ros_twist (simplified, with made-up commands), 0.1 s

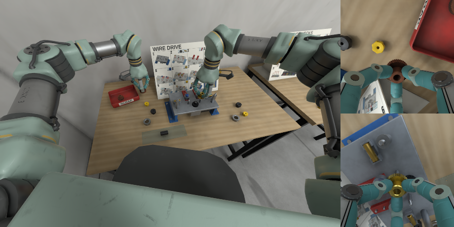R 547 -92 141, 0 0 -100, -81 59 0, 16, tips 0 -16 146, 14 8 145, -14 7 145. L 590 242 100, 0 0 -100, 12 99 0, 16, tips 0 16 146, 14 -8 146, -13 -8 146. Base. Camera 101 11 540, 59 8 -80, 14 -99 0

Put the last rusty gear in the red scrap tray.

right_twist: {linear: {x: 0.000, y: 0.003, z: 0.000}, angular: {x: 0.00, y: 0.00, z: 0.00}}
right_gripper: {position: 0.001}
right_thumb: {thumb_x: 0.000, thumb_y: 0.000, thumb_z: 0.000}
right_index: {index_x: 0.000, index_y: 0.000, index_z: 0.000}
right_middle: {middle_x: 0.000, middle_y: 0.000, middle_z: 0.000}
left_twist: {linear: {x: 0.028, y: 0.225, z: -0.060}, angular: {x: 0.00, y: 0.00, z: 0.00}}
left_gripper: {position: 0.001}
left_thumb: {thumb_x: 0.000, thumb_y: 0.000, thumb_z: 0.000}
left_index: {index_x: 0.000, index_y: 0.000, index_z: 0.000}
left_middle: {middle_x: 0.000, middle_y: 0.000, middle_z: 0.000}
cmd_vel: {linear: {x: 0.000, y: 0.000}, angular: {z: 0.00}}
